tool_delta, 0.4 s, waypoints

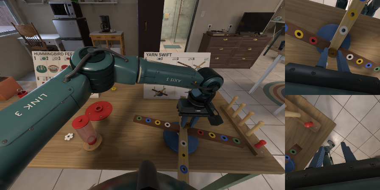R 507 362 112, 0 100 1, 75 1 -66, 48. L 184 374 263, -1 100 -1, -100 -1 4, 25. Base. Camera 1352, 0 64 77, 100 0 0

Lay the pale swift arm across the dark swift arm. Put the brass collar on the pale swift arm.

R500500500 L495503500500500500475
